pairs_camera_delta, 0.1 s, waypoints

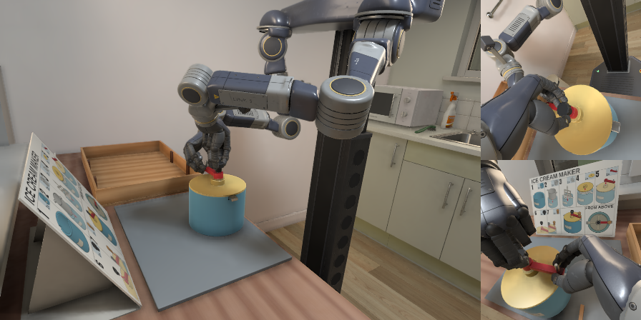R -104 21 856, 37 83 -41, -85 12 -52, 10, tips 15 31 124, 24 57 125, 7 57 126, -10 43 56, -22 42 51. L -59 7 784, -5 95 30, -27 28 -92, 21, tips 14 -28 124, 24 -64 125, 6 -64 124, -10 -43 56, -22 -42 51. Base. Camera 445, 5 -95 -31

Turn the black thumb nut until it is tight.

R: position x=+0 y=-1 z=+0 rotation rx=+0.1 ry=-0.1 rz=-0.2 grip=-10 thumb thumb_x=+1 thumb_y=+15 thumb_z=-4 index index_x=-2 index_y=-8 index_z=-3 middle middle_x=-1 middle_y=-7 middle_z=-3 ring ring_x=+0 ring_y=+0 ring_z=+0 little little_x=+1 little_y=-1 little_z=+1 | L: position x=+2 y=+1 z=+1 rotation rx=-1.4 ry=+26.1 rz=+8.5 grip=-14 thumb thumb_x=+2 thumb_y=-19 thumb_z=-6 index index_x=-2 index_y=+9 index_z=-3 middle middle_x=+0 middle_y=+7 middle_z=-3 ring ring_x=+0 ring_y=+1 ring_z=+0 little little_x=+1 little_y=+0 little_z=+0 | base forward=+1 left=+0 turn_left=+0.0
